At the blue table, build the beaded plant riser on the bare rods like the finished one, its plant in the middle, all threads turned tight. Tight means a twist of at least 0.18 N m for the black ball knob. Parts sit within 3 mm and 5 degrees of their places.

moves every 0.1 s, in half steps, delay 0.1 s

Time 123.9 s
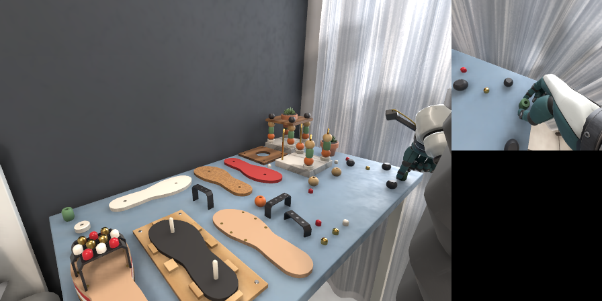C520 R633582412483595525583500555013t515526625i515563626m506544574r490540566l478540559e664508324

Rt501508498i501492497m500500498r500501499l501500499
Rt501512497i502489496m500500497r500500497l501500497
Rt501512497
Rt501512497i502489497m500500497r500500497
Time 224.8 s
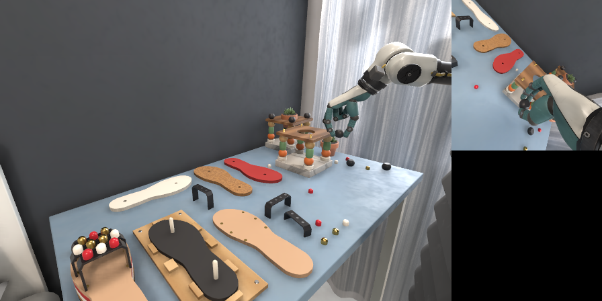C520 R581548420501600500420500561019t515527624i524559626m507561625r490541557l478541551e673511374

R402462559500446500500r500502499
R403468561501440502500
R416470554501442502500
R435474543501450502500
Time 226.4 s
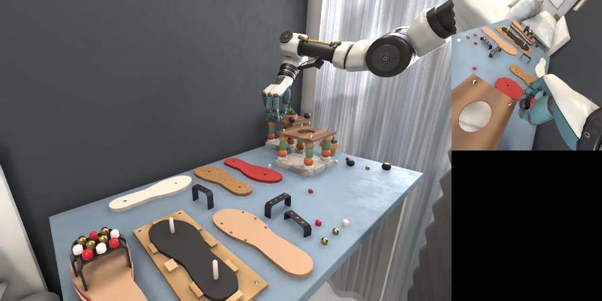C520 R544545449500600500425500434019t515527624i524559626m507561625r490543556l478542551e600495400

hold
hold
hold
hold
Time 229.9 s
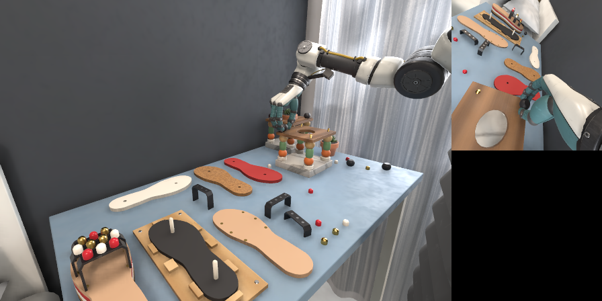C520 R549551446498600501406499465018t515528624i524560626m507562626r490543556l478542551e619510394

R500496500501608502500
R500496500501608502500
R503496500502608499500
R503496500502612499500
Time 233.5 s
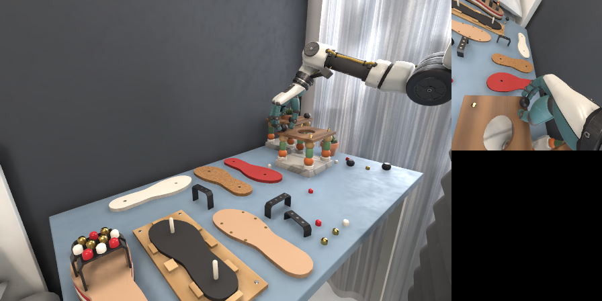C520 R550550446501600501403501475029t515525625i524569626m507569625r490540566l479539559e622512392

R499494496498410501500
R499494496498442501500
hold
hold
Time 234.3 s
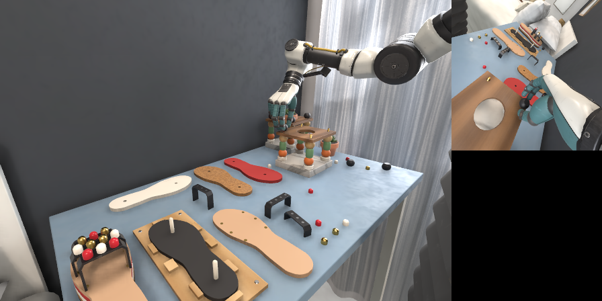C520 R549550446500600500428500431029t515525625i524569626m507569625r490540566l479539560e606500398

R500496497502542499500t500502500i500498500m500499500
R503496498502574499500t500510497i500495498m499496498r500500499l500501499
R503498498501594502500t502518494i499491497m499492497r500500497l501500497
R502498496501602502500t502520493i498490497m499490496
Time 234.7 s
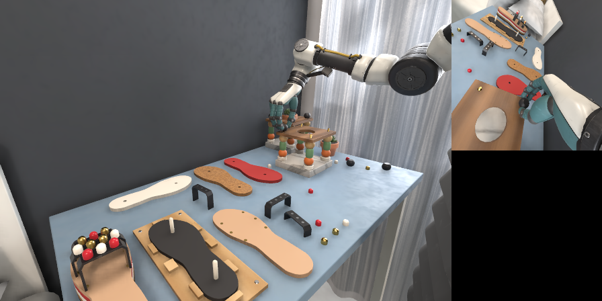C520 R549550446501600500408501461019t515531624i524564625m506566625r490540566l478539559e614507396

R500498497500606500500t503521492i498489496m500488495r500500497l501501497
R498498497500608500500t503519493i498488496r500500497l501500497
R499498498500610500500r500500497
R499498498500610500500r500500497l500500498
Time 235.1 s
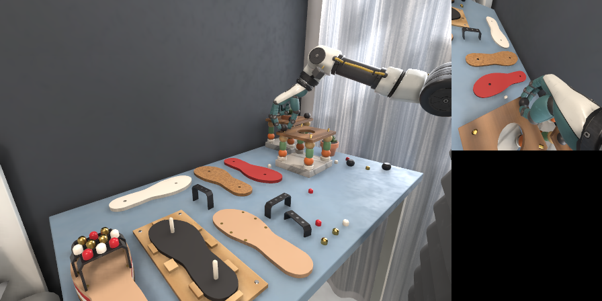C520 R549550446500600500406500535017t515532623i524564625m506565625r490540562l479539555e626517385

R500498500502612499500t503518494i498490497m499490496r500500497l500500498
R500498500502616499500
R502498499502618499500t502517494m500492497r500501497l500501498
R500498500500620497500t501516495i498491498m500493498
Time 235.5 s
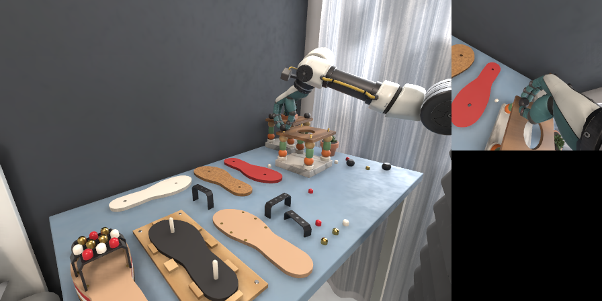C520 R549550446499600500450500587017t516532624i525563625m506563624r491540559l479539553e616524371

R500498500500620497500t501515495m500494498
R502498499500620497500i498492498r499501499l500501499
R503498500502620499500t502513496i498493498m500495498
R503498500502618499500t501512497i498494498m500496499r499501499l500501499
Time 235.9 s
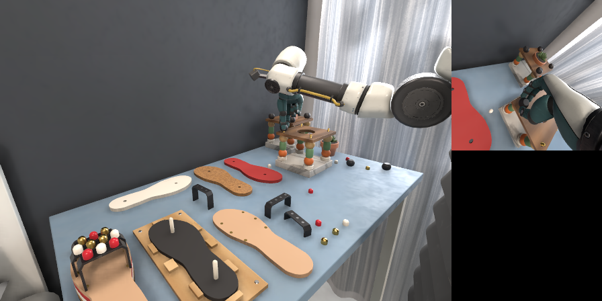C520 R549550446499600500542501591017t515531624i525563625m506563624r490541557l479541551e596520366

R504498499499610498500t501511497i498495498m500497499r500502499
R503496498499572498500
R505496496500532500500t502511497i499496499
Rt503513497
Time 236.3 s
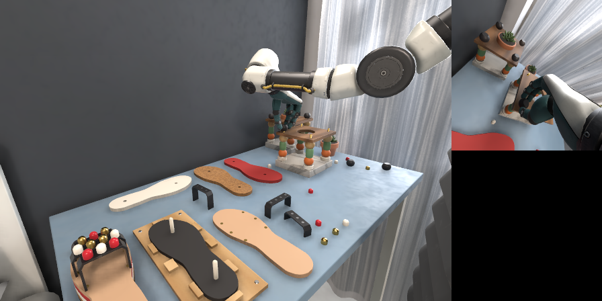C520 R549550446500600500587500549018t514530624i524563625m506563624r490543556l478542551e582506374

R505496496500500500500t503514496i499495498
hold
Rt501513496
Rt500507498i499497499m500499499
R504498499500496500500t500501500i500499500m500499500
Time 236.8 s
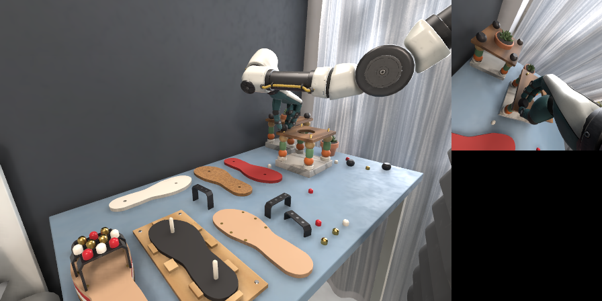C520 R549550446500600500588499548018t516530624i524563625m506562624r490543556l478542551e581506374

R504498499498474501500t500498500i500502500m500502500
R502498499498432501500t500497500i500504500m500504500
R502500499500398503500m500504500
R502498496501384502500m500502500
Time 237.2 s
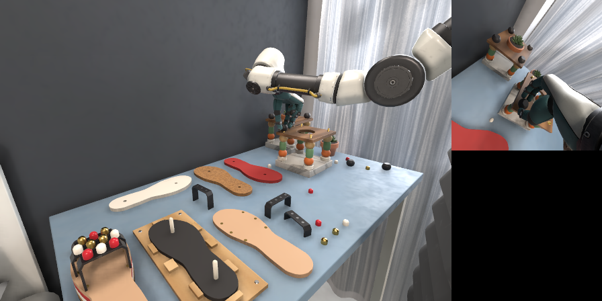C520 R549550446500600500570500571024t516526624i524566625m506565624r490543556l478542551e585510372

R500496497501380502500
R500496497501380502500r500498502l500499502
R500496500501380502500i500501501m500501501r500499504l500499503
R499496498501380502500m500502501r500498507l501498506
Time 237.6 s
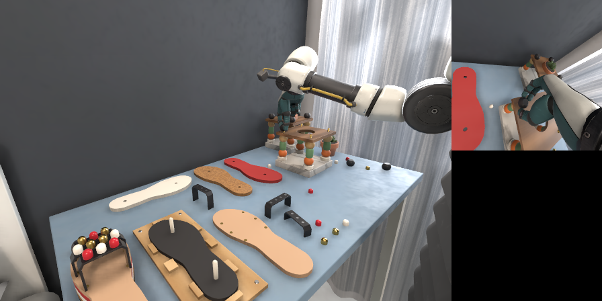C520 R549550446500600499493501600026t516526624i524567625m506566624r490542557l478541552e603523366

R499494498501380502500
R500494497501384502500t499500500r500500503l500500503
R499494496500386503500r500500502l500500502
R499496496500388503500r500500502l500500502
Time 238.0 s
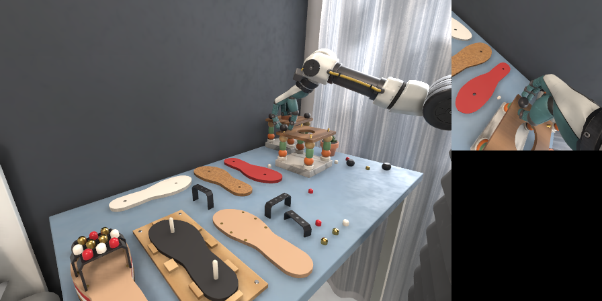C520 R549550446501600501422501562027t515526624i524568626m506568625r490541563l478540557e621523375

R499494498498390501500r500499503
R499494498498390501500r500499501
R499494498498390501500r500499501
R499494498497396502500
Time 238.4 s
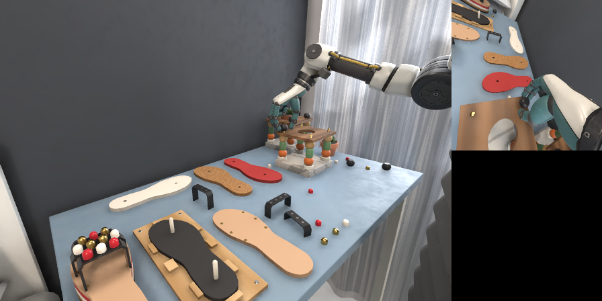C520 R549550446501600501401501489027t515526624i524568626m506568625r490540565l478539559e624514389

R498492497498400501500
R499492496500416503500
R499494496500452503500
R502494496500484500500l500500501
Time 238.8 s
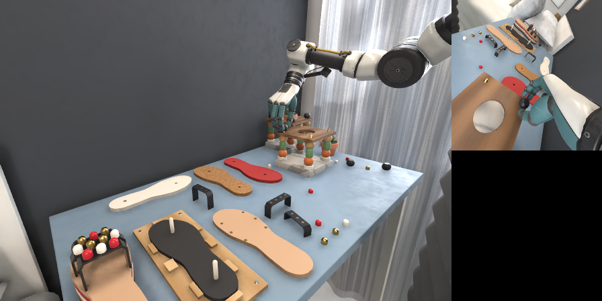C520 R549550446500600500423500436027t515526624i524568626m506568625r490540566l478539559e608502398

hold
hold
R500498497500504500500t500503500i500495500m500497500
R499498498500512500500t500505500m500496500
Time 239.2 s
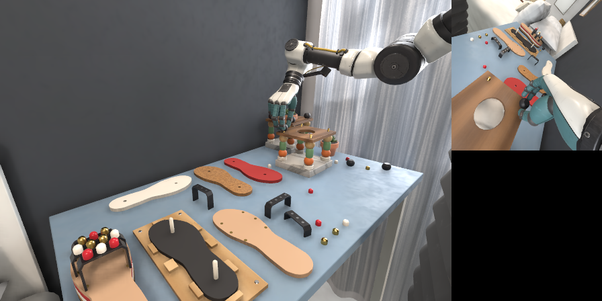C520 R549550446500600500428500430027t515526624i524568626m506568625r490540566l478539560e606500398

R500498497500542500500t500501500i500499500m501500500
R502496496502574499500t501511497i499495498m500496498r500500499l501500499
R504496495500594500500t502523492i498488496m500490496r500500497l501500497
R502496496501602502500t503530488i498484494m499485494
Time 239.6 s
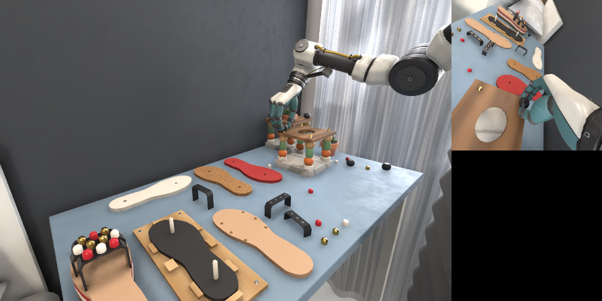C520 R549550446501600500408501460019t515531624i524564625m506566625r490540565l479539559e615507396

R500496497501608502500t504528488i498484494m499485494r500500497
R499496498500610500500t504527489i497483494r500500497l500500498
R499498498500610500500t504524491i497485495m500487495l501500498
R499498498500610500500t503522492i497486496m500489496r500500497l501501498
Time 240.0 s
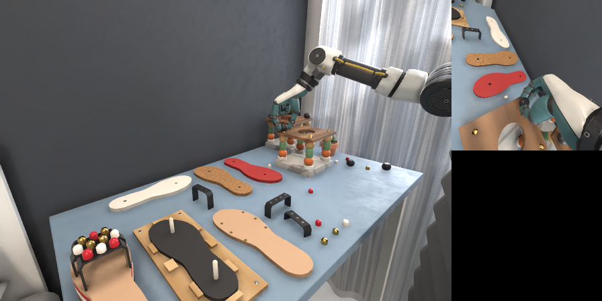C520 R549550446500600500403500525016t515533623i525564625m505564624r490540562l479540556e626518385

R500498500500612500500t502517494i498490497m501492497r500500497l500501498
R500498500502618499500t502513496i498492498m500494498l500500498
R500498500500618497500t501510497i498493498m500496499r500501498l500500498
R502498499500618497500t501508498i498495498m500497499l500501498
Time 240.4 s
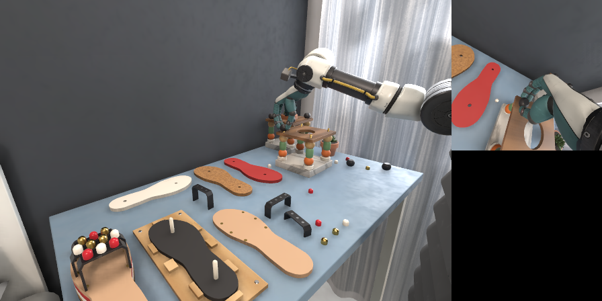C520 R549550446499600500460500592017t515532624i524564625m506564624r491540558l479540553e616524371

R503498500500620497500t500507498r499501499
R503498500500622497500r499501499
R502498499500620497500t500511497i499493498m500496499l500501499
R503498498502616499500t501517495i499491498m500494498r500502499
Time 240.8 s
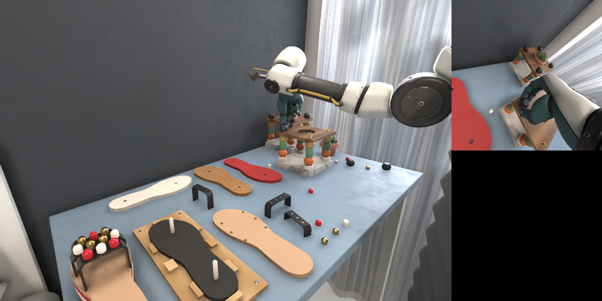C520 R549550446499600499532501595018t515530624i524564625m506563624r490541557l478541552e596520367

R503496498502610499500t502520494i498490498
R503496498502574499500t502519494i498491498
R505496496500532497500t502516495i498492497m500495498
Rt502513496i499494498m500496499
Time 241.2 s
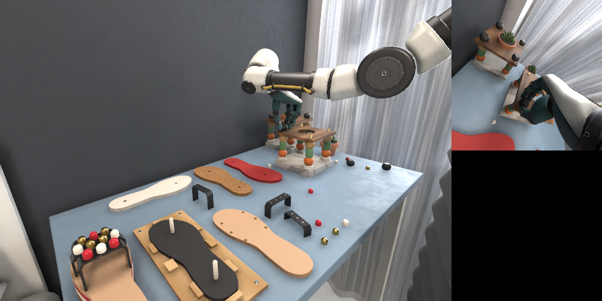C520 R549550446500600501587500549017t515531624i524563626m506563624r490543556l478542551e582506374

Rt501511497i499495498m500498499
Rt500510497
R503498498498498501500t500506499i499498500m500499500
R503498498498494501500t500501500i500499500m500500501
R503498498500472503500t500499500i500502500m500502500
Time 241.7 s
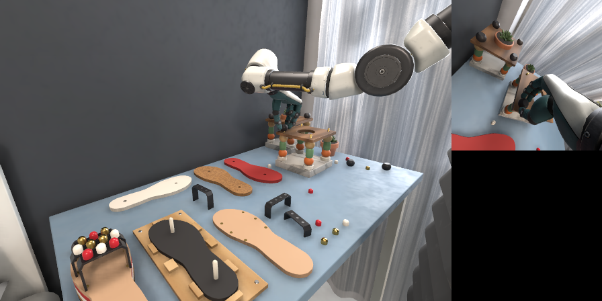C520 R549550446501600500588499547018t515529624i524563625m506563624r490543556l478542551e581505375

R503500498501432502500t500497500i500504500m500504500
R500500497501400502500
R500498497500382500500i500502500m500502500
R502496499500378500500i500501500
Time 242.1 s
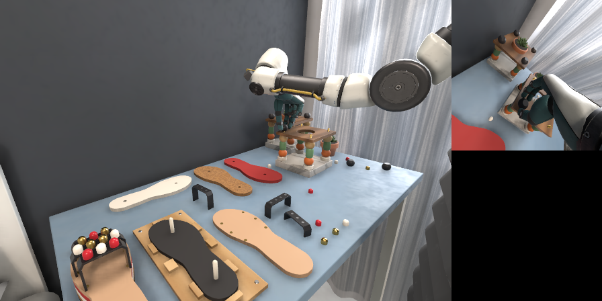C520 R549550446500600500570500571025t516526625i524566625m506565625r490543556l478542551e589514369

R502496499501380502500i500501500m500501500r500499504l500500503
R499496498501380502500l501498505
R499496498501380502500r500497504l501497505
R499496498501382502500r500499505l501498504
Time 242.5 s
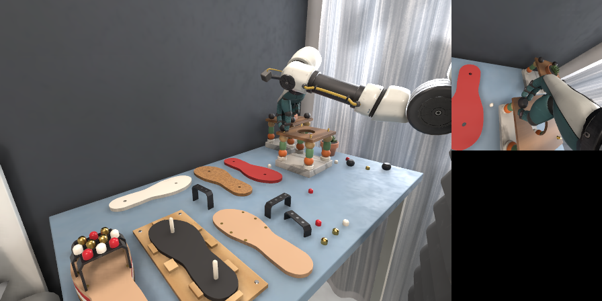C520 R550550446501600499493501600026t516526624i524567626m506567625r490542558l478542552e607524367

R499494496500382503500r500499505l500500503
R499494496500384503500r500501503l500500502
R499494496500386503500r500500502l500500502
R498494497500390503500
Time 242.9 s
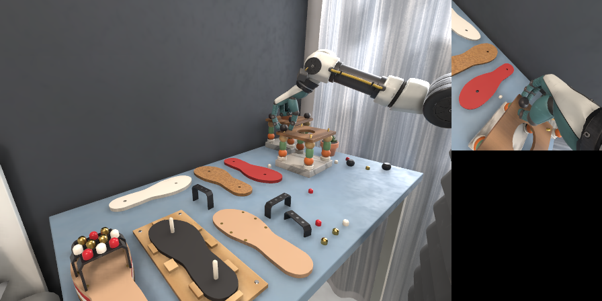C520 R549550446502600500416501554027t516526624i524568626m506567625r490540565l479540558e624521379

R498492497498392504500
R499494498498392504500
R499494498500396503500
R498494497498402501500m500500501
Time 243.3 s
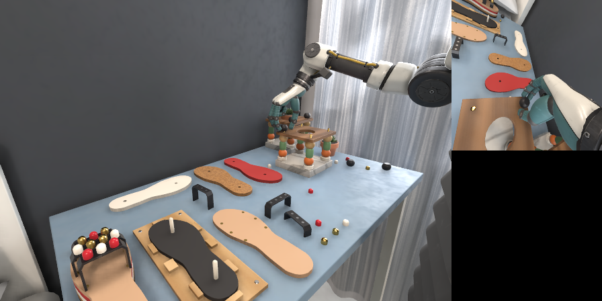C520 R549551446501600500402501481027t516526624i524568626m506568625r490540565l479539559e622512392

R499492496498418501500
R499492496500450500500
hold
hold
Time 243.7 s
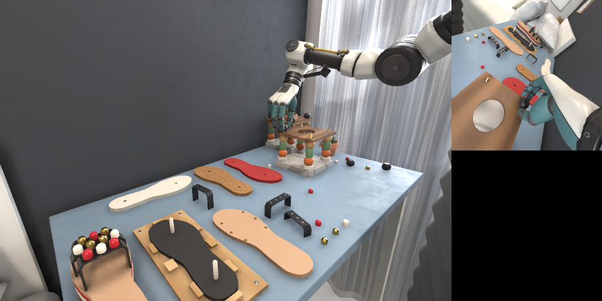C520 R549550446500600500427500431027t516526624i524568626m506568626r490540565l479539559e606501398

Rr500500501
Rt499503500i500497500m500496500
R500496497501502502500t500507498i499496499m500496498r499500500
R500496497501506502500t501521494i498489497m500489496r500500498l500500498
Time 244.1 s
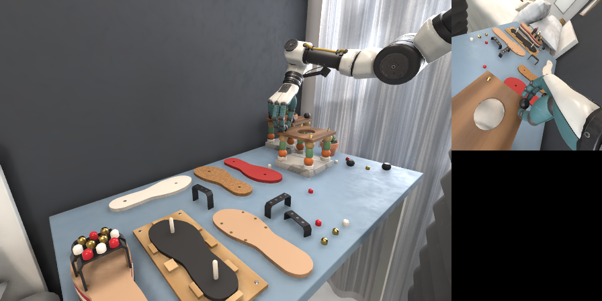C520 R549550446500600500428500431026t515526624i524567626m506567626r490540566l479539559e605500398

R500498497500532500500t504533486i498484494m499484492r500500497
R500496497500566500500t504534485i498483494m499483492r500500497l501500497
R502498496500590500500r500500497
R500498497500602500500t503531486r500500497l501501498
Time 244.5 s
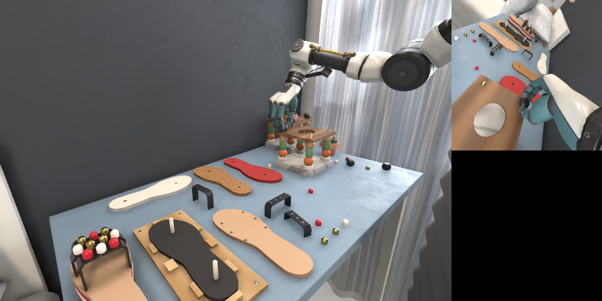C520 R549550446500600500414501448017t516532623i524563624m506564624r490540563l479540557e613506396

R500498497500608500500t503528489i498486496m500485494r500500497l500500498
R500498497501608502500t502524491i498488496m500487495r500500497l500500498
R500498497501608502500t502519493i498491497m500490496l500500498
R499500498502612499500t502514496i498493498m499492498r500501497l500501498
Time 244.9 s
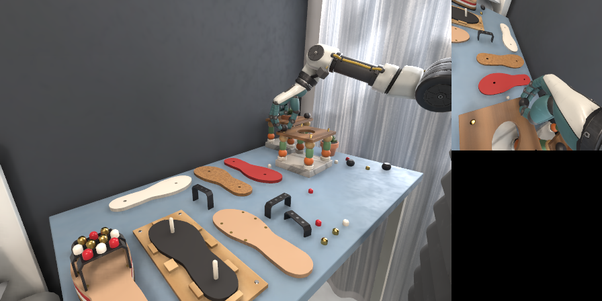C520 R549550446500600500402500519017t515532623i524563625m507564625r490540560l479540555e626517386

R500500500500614497500t502510497i498495498m499494498l500501498
R502500499502614499500t501508498i499496499m500495499l500501498
R502500499502616499500t501508498m500495498r500501499
R502500499500620497500t501511497i499494499m500494498l500501499
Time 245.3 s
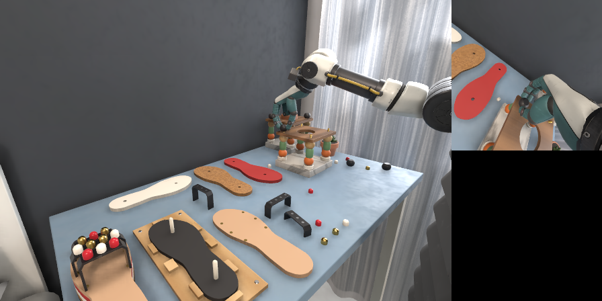C520 R549550446499600500445500583018t516531624i524564625m506564625r490541557l478541552e617524372

R502500499499620498500t501515495i498492497m500493497r500501499
R502500499499620498500i498493498m500494498r499501499
R502500499500620497500t501516495i498492498m500494498r499501499
R502498499500618497500t501517495m500494498r500501499
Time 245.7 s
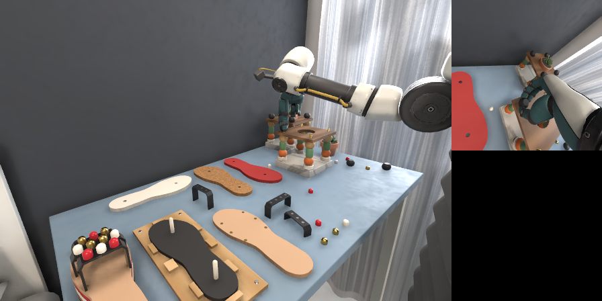C520 R549550446499600500526501597017t515530624i524563625m506563624r490542556l478542551e598521366

R502498499499614498500t502518495i499492498m500493498
R503498498499588498500t502517495m500494498
R505498496499544498500t503516495i499494498
Rt503514496i499495498m500495498
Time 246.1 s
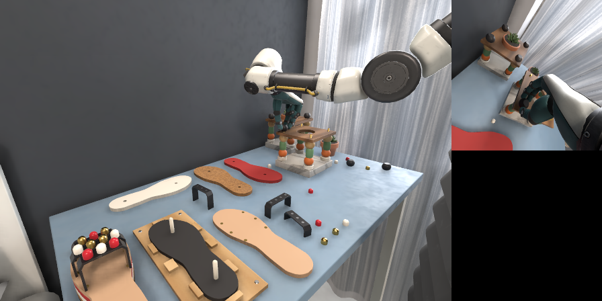C520 R549550446499600501585500552017t514530624i524562625m506563625r490543556l478542551e583507374

Rt503512497i499496499m500497499
Rt503510497i499497499
Rt501507498i499498499m500498499
R503498498499496498500t500502500i500499500m500499500
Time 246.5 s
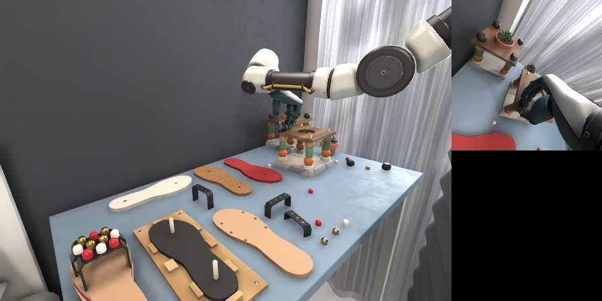C520 R549550446499600501588500548018t515530624i524563625m506563625r490543556l478542551e582506374

R503498498499484498500t499499500i500501500m500501500
R502500499498446501500t499498500i500503500m500504500
R500500497498408501500t500498500i500503500
R502498496500386500500
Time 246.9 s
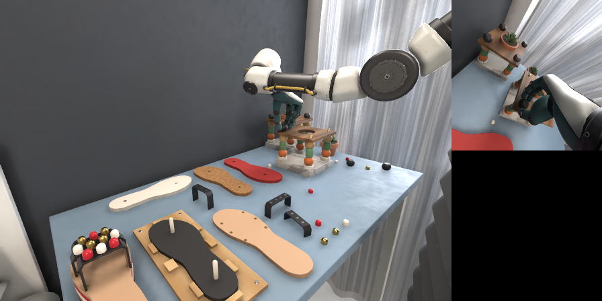C520 R549550446500600500580500561022t515527624i524564625m506564625r490543556l478542551e584509372

R502496496500382500500
R500496497500380500500i500501500m500501500r500499502l500499502
R499496498501382502500i500501500r500499503l501498503
R499498498501382502500i500501500r500500503
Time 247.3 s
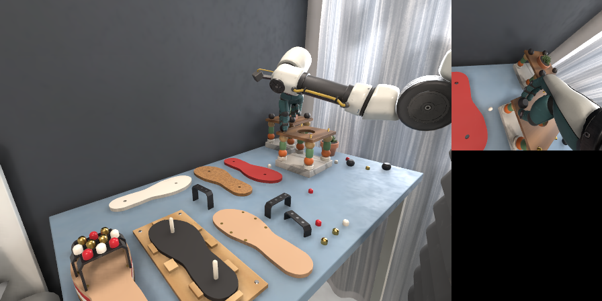C520 R549550446500600499510501600025t515526625i524566625m506566625r490542556l478542551e601522366

R500498497501380502500r500500502l501499502
R500496497501380502500m500501500r500498503l500499502
R500494497498384501500i500501500r500498503l500499502
R500494497498386501500r500499503
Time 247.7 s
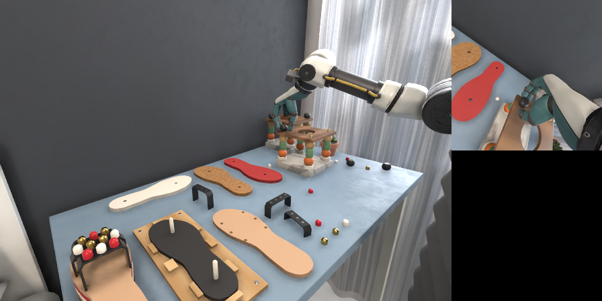C520 R549551446501600501433500574027t515526625i524567625m506567625r490541560l479540554e620524374

R499496498498392501500l500500502
R499496498498392501500
R499494498498390501500r500500501
R499494498497394502500
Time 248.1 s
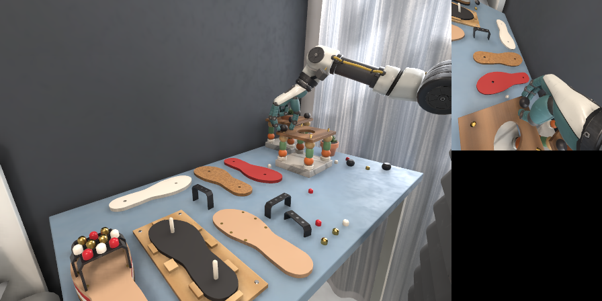C520 R549551446501600501400501505028t515525625i524568625m506568625r490540563l478539557e625515388

R498494497497402502500r500500501
R499494496498410501500l501500501
R499492496500440500500r500500502
R499494496500476500500l500500502
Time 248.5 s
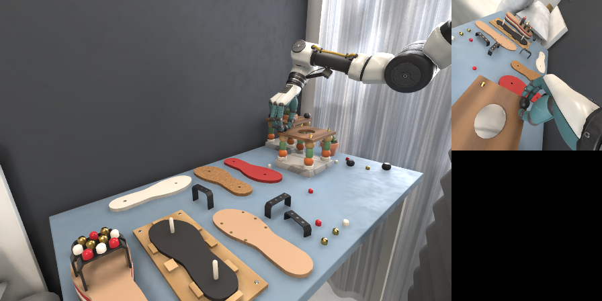C520 R549551446500600500416500445028t515525625i524568625m506568625r490540563l478539557e609503397

hold
R505496496r500500501l500500501
hold
R500496497
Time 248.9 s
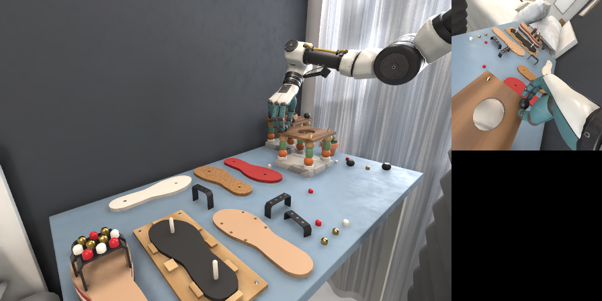C520 R549550446500600500428500431028t515525625i524568625m506568625r490540565l478539559e606501398

Rt500505500i500496501m500496501
R499496496500504500500
R500496497500522500500i500496500m500496500
R502498499500556500500t501508498i499497499m500498499
